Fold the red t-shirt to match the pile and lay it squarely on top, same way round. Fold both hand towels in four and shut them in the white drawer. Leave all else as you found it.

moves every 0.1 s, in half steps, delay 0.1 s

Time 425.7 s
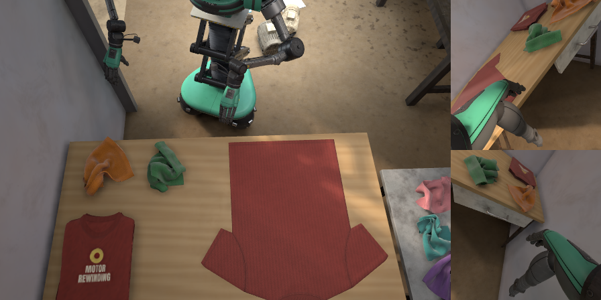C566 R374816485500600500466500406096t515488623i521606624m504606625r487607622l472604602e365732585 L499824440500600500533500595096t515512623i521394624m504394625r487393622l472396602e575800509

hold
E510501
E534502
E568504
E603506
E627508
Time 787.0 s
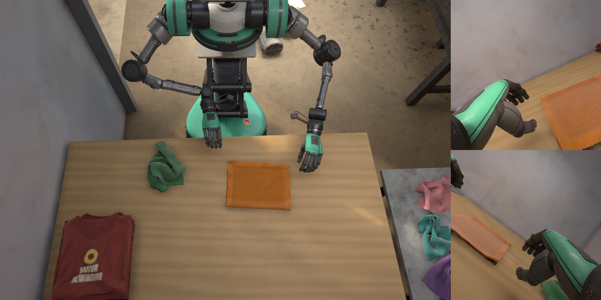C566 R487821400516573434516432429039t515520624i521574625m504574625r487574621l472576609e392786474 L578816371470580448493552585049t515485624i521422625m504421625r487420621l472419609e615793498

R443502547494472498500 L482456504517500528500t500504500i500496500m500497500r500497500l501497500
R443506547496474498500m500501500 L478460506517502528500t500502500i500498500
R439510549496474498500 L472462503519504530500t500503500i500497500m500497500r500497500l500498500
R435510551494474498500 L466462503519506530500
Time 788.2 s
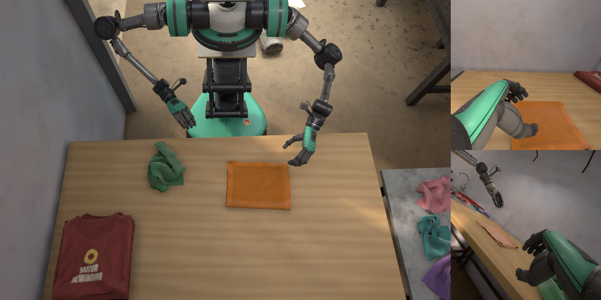C566 R458826423544567440540426446041t515519624i522575625m504575625r487575621l472577609e372763506 L562798374432569473480519596062t515492624i521415625m504415625r487414621l472412609e613790490

R500500500
B500497500
B501487500
B502474500
B503460500
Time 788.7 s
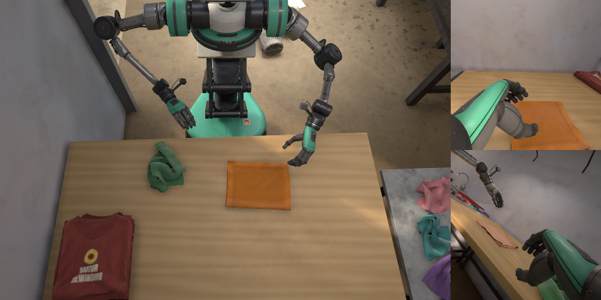C566 R456825423544567440540426446041t515519624i522575625m504575625r487575621l472577609e368763505 L561799374432568473480519596062t515492624i521415625m504415625r487414621l472412609e609790490

B503449499
B504442499
B504441499
B504444500
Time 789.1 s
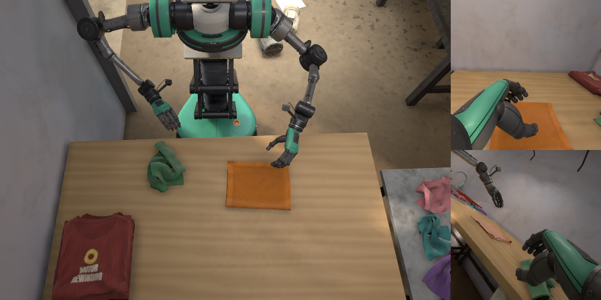C566 R431826421544567440539426446041t515519624i522575625m504575625r487575621l472577609e346763504 L536798371433569473480519596062t515492624i521415625m504415625r487414621l472412609e587790488

B503450499
B503460499
B502473499
B501487500
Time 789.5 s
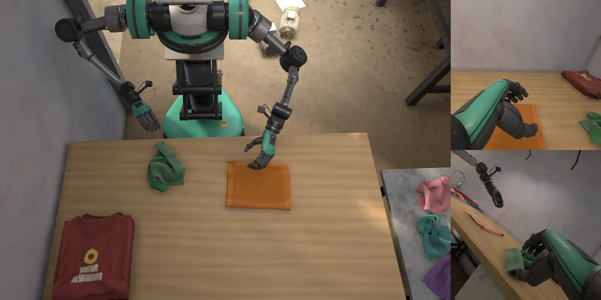C566 R415826420544567440539425446041t515519624i522575625m504575625r487575621l472577609e329763503 L519798370433569473480519596062t515492624i521415625m504415625r487414621l472412609e570790486

hold
hold
hold
hold
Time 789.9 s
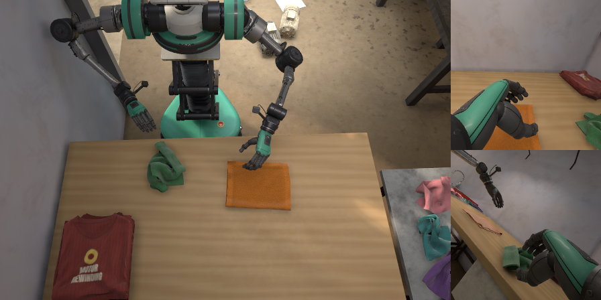C566 R415826420544567440540426446041t515519624i522575625m504575625r487575621l472577609e329763502 L519798370432568473480519596062t515492624i521415625m504415625r487414621l472412609e569790486

hold
hold
hold
hold
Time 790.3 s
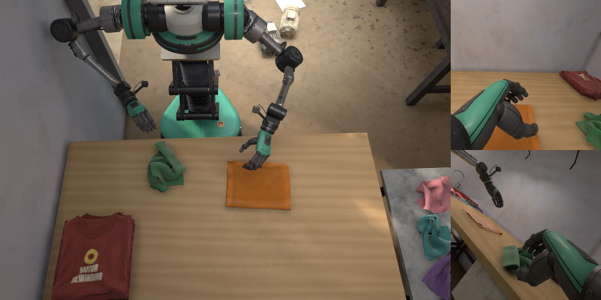C566 R414826420544567440539426446041t515519624i522575625m504575625r487575621l472577609e328763502 L518798370432569473480519596062t515492624i521415625m504415625r487414621l472412609e569790486

R502504492
R502510484
R504518472502500502500
R507522464504500502500
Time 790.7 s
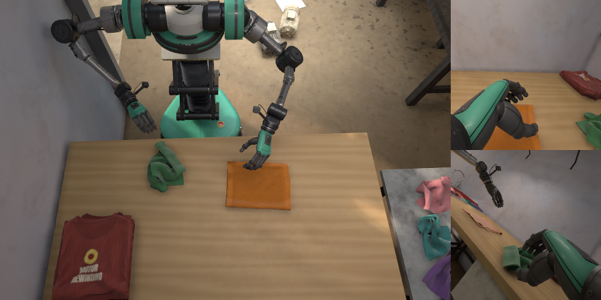C566 R414827418544567440540426446041t515519624i522575625m504575625r487575621l472577609e329766500 L518798370432569473480519596062t515492624i521415625m504415625r487414621l472412609e569790486

R511522460504500502500
R513522460504500502500
R515522460
R515522462
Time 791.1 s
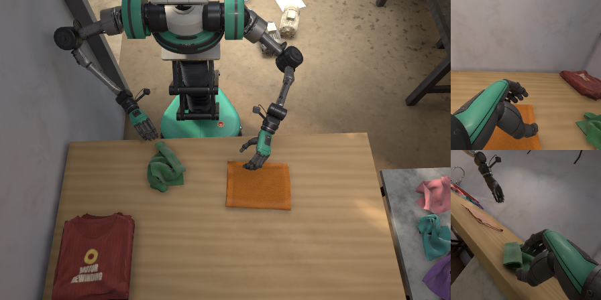C566 R416832410543569442541428444041t515519624i522575625m504575625r487575621l472577609e331771494 L518798370432569473480519596062t515492624i521415625m504415625r487414621l472412609e569790486

R515516470
R514510480
R508504490
hold
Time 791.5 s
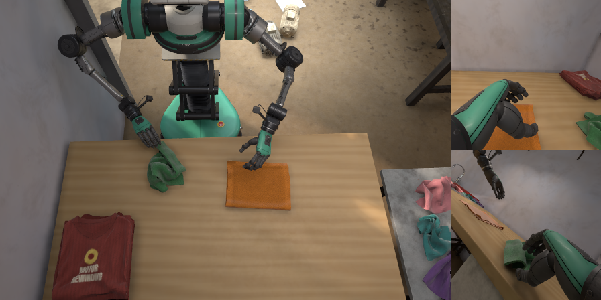C566 R420835404543569442541428444041t515519624i522575625m504575625r487575621l472577609e334775491 L518798370432569473480519596062t515492624i521415625m504415625r487414621l472412609e569790486

hold
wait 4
R498500500
hold
hold
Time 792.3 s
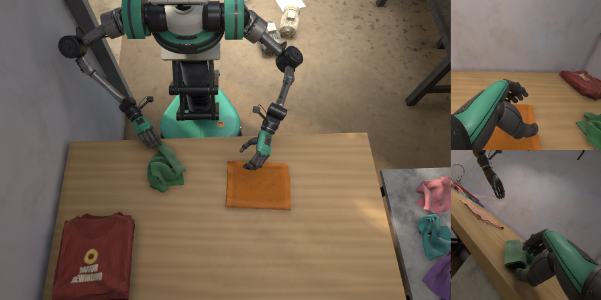C566 R419835404543569442541428444041t515519624i522575625m504575625r487575621l472577609e333775491 L518798370432569473480519596062t515492624i521415625m504415625r487414621l472412609e569790486

hold
R502500498
R504500494500500502500
R508500490
R510500488
R512500486
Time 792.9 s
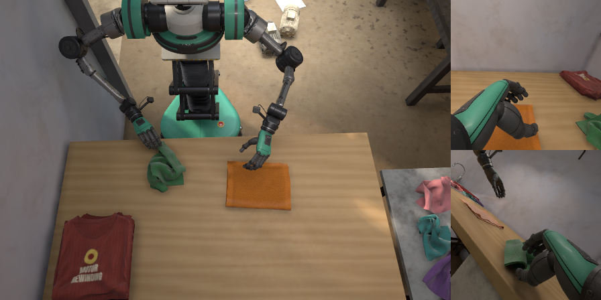C566 R420836403542570442541428444041t515519624i522575625m504575625r487575621l472577609e334776489 L518798370432569473480519596062t515492624i521415625m504415625r487414621l472412609e569790486

R510500486
R510500486
R510500488
R508500490
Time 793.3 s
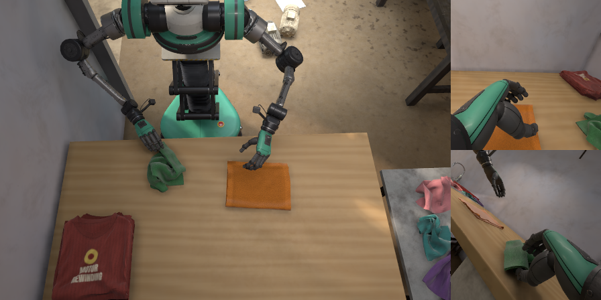C566 R422836400542570442541428444041t515519624i522575625m504575625r487575621l472577609e336778487 L518798370432569473480519596062t515492624i521415625m504415625r487414621l472412609e569790486

R506500492
hold
hold
hold
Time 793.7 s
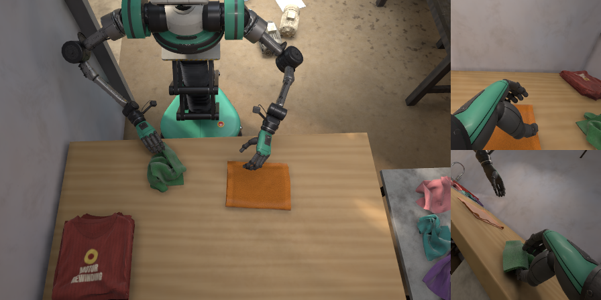C566 R423836398542570442541428444041t515519624i522575625m504575625r487575621l472577609e336779486 L518798370432569473480519596062t515492624i521415625m504415625r487414621l472412609e569790486

R500498498
R502498496
R504496494
R506496494
R506496494
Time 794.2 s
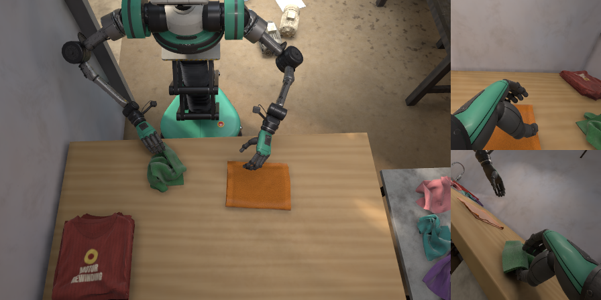C566 R424835397542570442541428444041t515519624i522575625m504575625r487575621l472577609e337779486 L518798370432569473480519596062t515492624i521415625m504415625r487414621l472412609e569790486

R504498496t500503500i499498500m500497500r500497500l500498500
Ri499499500m500499500r500495500l500495500
R500502500t501507499i500497500m500498500r500495500l500495500
R498502502t500503500i500496500m500496500
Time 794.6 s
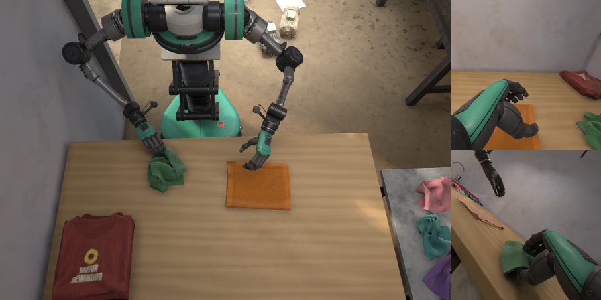C566 R425835397542570442541428444038t515521624i521573625m504573625r487571621l472574609e337780485 L518798370432569473480519596062t515492624i521415625m504415625r487414621l472412609e569790486

R498504504t500503500i500496500m500495500r500495500l500495500
Rt500502501i500496500m500495500r500495500l500495500
R498502502t500505500i500495500m500495500r500495500l500495500
R498502502m500495500r500495500l500495500
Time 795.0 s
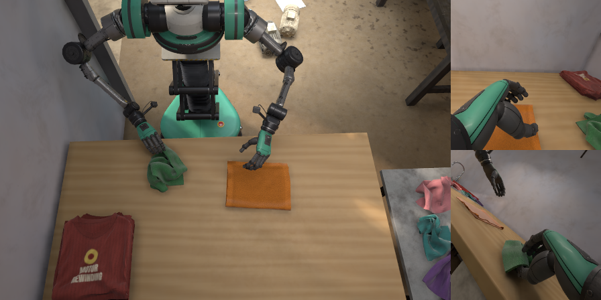C566 R424836397542570442541428444028t515525624i521568625m504568625r487566621l472568609e337780486 L518798370432569473480519596062t515492624i521415625m504415625r487414621l472412609e569790486

Rt500506500i500495500m500495500r500495500l500494500
R498502504t500504500i500495500m500495500r500495500l500495500
Rt500504500i500495500m500495500r500495500l501494500
R498502502t500504500i500495500m500495500r500495500l501494500
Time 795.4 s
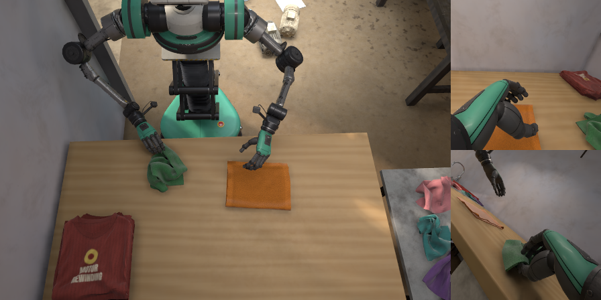C566 R424836398542570442541428444016t515531624i521562625m504561625r487559622l472561609e337780486 L518798370432569473480519596062t515492624i521415625m504415625r487414621l472412609e569790486

R500502502t500504500i500495500m500495500r500495500l500494500
Rt500504500i500495500m500495500r500495500l500494500
Rt500505500i500494500m500495500r500495500l500494500
Rt500506500i500494500m500494500r500495500l500495500
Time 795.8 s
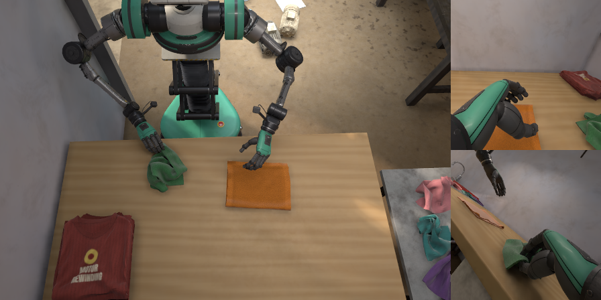C566 R424837398542570442541428444007t515534625i521557626m504556626r487553622l472553610e337780486 L518798370432569473480519596062t515492624i521415625m504415625r487414621l472412609e569790486

Rt500507499i500493499m500494499r500495500
Rt500508499i500492498m500493499
Rt500507498i500495498m501498499
Rt501513496i499492497m501497498
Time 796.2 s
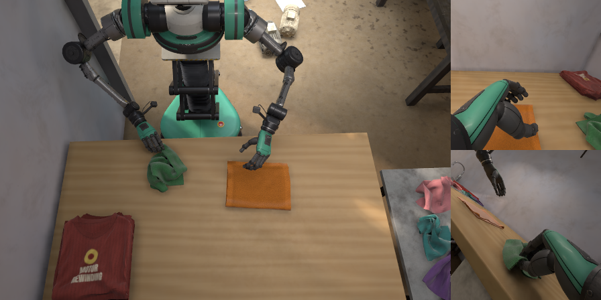C566 R424837398542570442541428444001t515536625i522553626m504550626r487547622l472549610e337780486 L518798370432569473480519596062t515492624i521415625m504415625r487414621l472412609e569790486

Rt502519494i498489496m501495498
Rt502519494i498488496m500494498
hold
Rt502519493
R498500500t502520493i499488495
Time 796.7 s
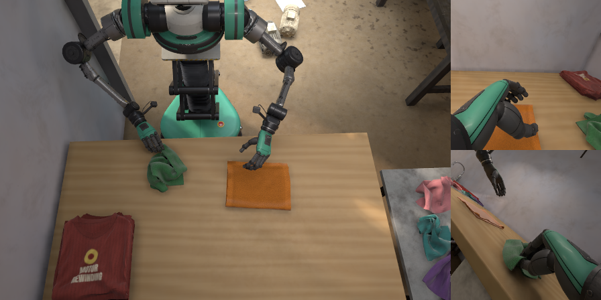C566 R424837398542570442541428444000t514537626i521552626m503550626r487547622l472549610e337780486 L518798370432569473480519596062t515492624i521415625m504415625r487414621l472412609e569790486

R492500498 B500503500
R486500498 B499506500
R484498498 B499509500
R482498498 B498510500
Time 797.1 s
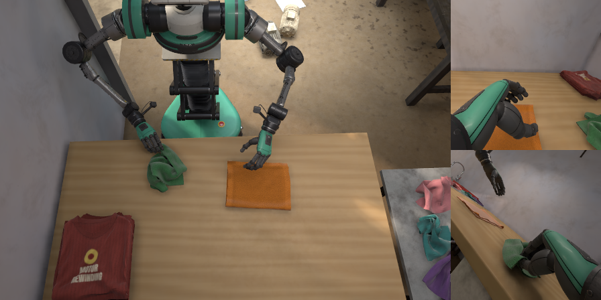C566 R423837398542570442541428444000t514537625i520553626m503550626r487547622l472549610e338779487 L520798370432569473480519596062t515492624i521415625m504415625r487414621l472412609e571790486

R476498498 B498513501
R470500495 B498514501
R468500495 B498516501
R468500495 B498516500
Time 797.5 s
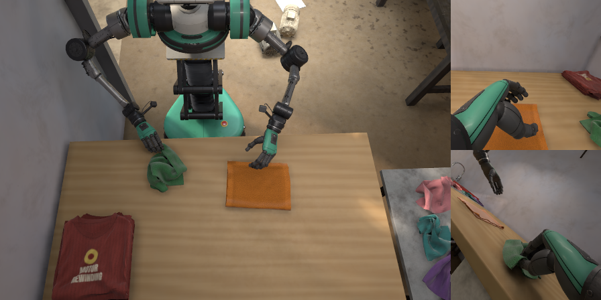C566 R423837398542570442541428444000t514537625i520553626m503550626r487547622l472549610e342777489 L526798371432569473480519596062t515492624i521415625m504415625r487414621l472412609e577790487

R468500495 B498516500
R470498495 B498515500
R470500495 B498515501
R474500497 B498513500
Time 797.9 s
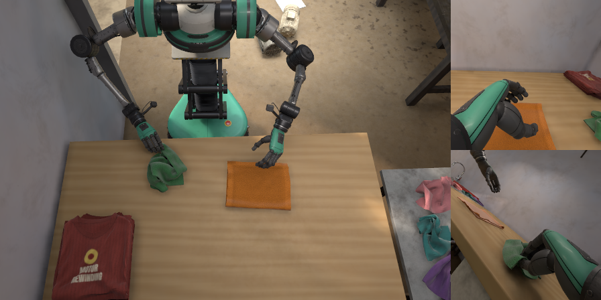C566 R424837398542570442542428444000t514537625i520553626m503550626r487547622l472549610e347775491 L533798372433569473480519596062t515492624i521415625m504415625r487414621l472412609e583790488

R478500498 B499511500
R482500498 B499508500
R486500498 B499506501
hold
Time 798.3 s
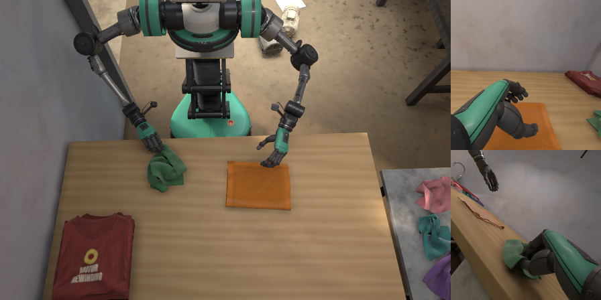C566 R424837398542570442542428444000t514537625i520553626m503550626r487547622l472549610e350773493 L536798372432568473480519596062t515492624i521415625m504415625r487414621l472412609e587790489

hold
hold
hold
hold
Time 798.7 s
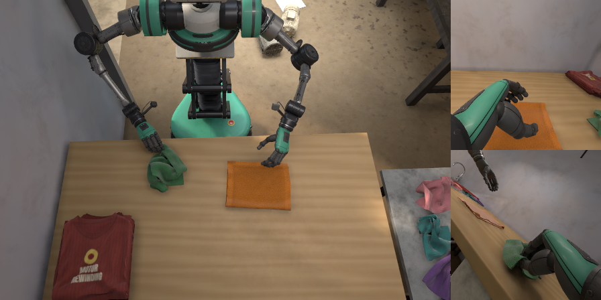C566 R424837398542570442541428444000t514537625i520553626m503550626r487547622l472549610e350773493 L536798373433569473480519596062t515492624i521415625m504415625r487414621l472412609e587790489

hold
R500490500
R500482498
R500470496
R500462496
